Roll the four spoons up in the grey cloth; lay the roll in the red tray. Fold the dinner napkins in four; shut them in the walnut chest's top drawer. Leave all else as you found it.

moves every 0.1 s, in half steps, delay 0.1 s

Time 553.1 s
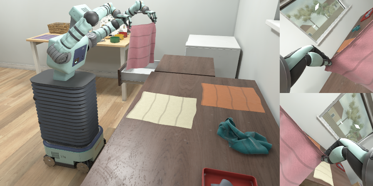C526 R483563661538590479579456457000t509533605i515540605m502542605e425542609 L529563718534590472430544556000t515461605i517454607m504463605e444575768

hold
hold
hold
hold
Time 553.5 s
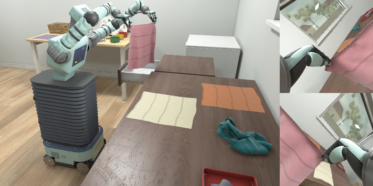C526 R483563661538590479579456457000t510533605i515540605m502542605e425542609 L529563718534590472430544556000t515461605i517454607m504463605e444575768

hold
hold
hold
hold
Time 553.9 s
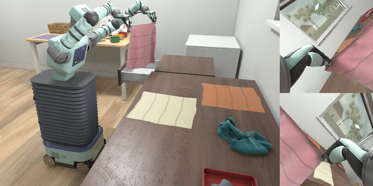C526 R483563661538590479579456457000t510533605i515540605m502542605e425542609 L529563718534590472430544556000t515461605i517454607m504463605e444575768

hold
hold
hold
hold
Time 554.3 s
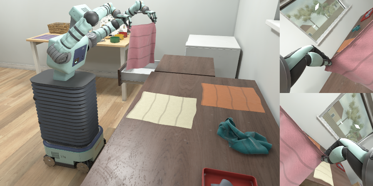C526 R483563661538590479579456457000t510533605i515540605m502542605e425542609 L529563718534590472430544556000t515461605i517454607m504463605e444575768

hold
hold
hold
hold
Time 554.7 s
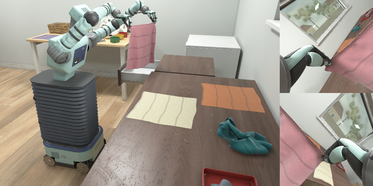C526 R483563661538590479579456457000t510533605i515540605m502542605e425542609 L529563718534590472430544556000t515461605i517454607m504463605e444575768

hold
hold
hold
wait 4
L495498497
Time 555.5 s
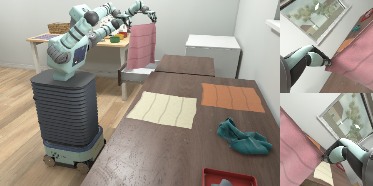C526 R483563661538590479579456457000t510533605i515540605m502542605e425542609 L529563718534590472430544556000t515461605i517454607m504463605e444575768

L490498490
hold
hold
hold
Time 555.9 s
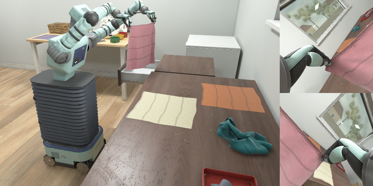C526 R483563661538590479579456457000t510533605i515540605m502542605e425542609 L528563716534590472430544556000t515461605i516454607m504463605e443575769

hold
hold
L498498499
hold
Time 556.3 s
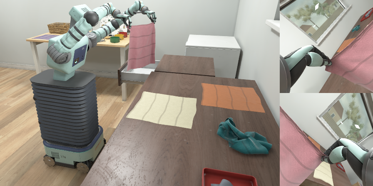C526 R483563661538590479579456457000t509533605i515540605m502542605e425542609 L528563717534590472430544556000t515461605i516454607m504463605e443575769

B501500499
B503500494
B508501486
B513502477
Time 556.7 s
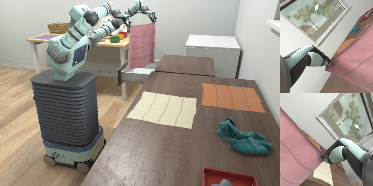C526 R483563659538590478578456456000t510533605i515540605m502542605e425542608 L529563714534590472431544557000t515461605i516454607m504463605e444575768

B518503469
R503500495 B522503461
B526503453
B530503446
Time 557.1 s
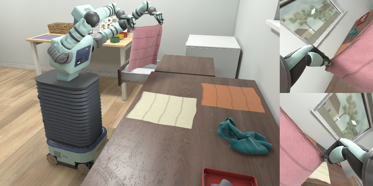C526 R491564645535590474573456448000t510533605i515540605m502542605e427543601 L543564695531590468437544564000t515461605i516454606m504463605e462575758

B534504439
B537504434
B540504430
B543504426
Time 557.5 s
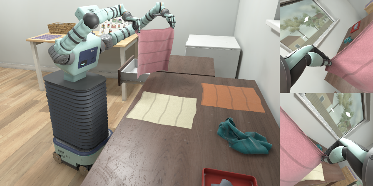C526 R500563616530590468562456435000t510533605i515540605m503542605e429542586 L560563655524590463451544575000t514461605i516454606m504463605e492575734

B544504422
B544504420
B545504420
B545504420
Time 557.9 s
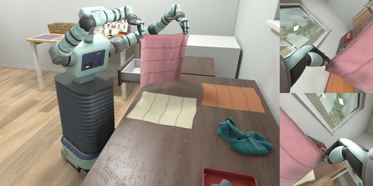C526 R505564578521590462545456422000t510533605i515541605m503541605e428542567 L572564602514590458470544585000t514461605i516454606m504463605e524575696

B545504421
B544504423
B542504426
Rm501494498 B539504430
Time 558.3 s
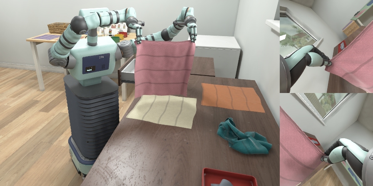C526 R499564541511590458524456413000t511532605i515541605m503541605e422542548 L571563547504590456491544589000t514461605i516454606m504463605e547575650

B537503434
B534503440
B530503446
B526503453
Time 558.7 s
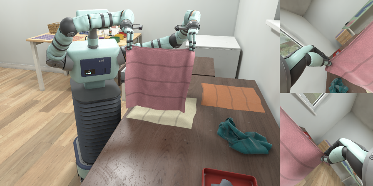C526 R488564512503590457507457410000t511532605i515541605m503540606e414542533 L559563504495590456509544589000t514461605i516454606m504463605e556575608

B522503461
B518503469
B513502477
B508501486
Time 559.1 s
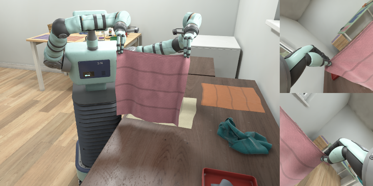C526 R479564496498590457497456410000t511532605i515541605m503540605e407542526 L549563481490590457519544588000t514461605i516454606m504463605e558575582

hold
hold
hold
hold
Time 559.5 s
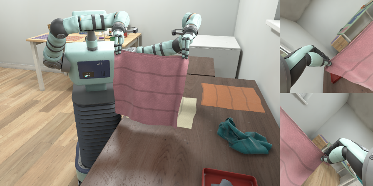C526 R478563495497590456495456410000t511532605i515541605m503540605e406542524 L548563478490590457521544587000t514461605i516454606m504463605e558575577

hold
hold
hold
hold
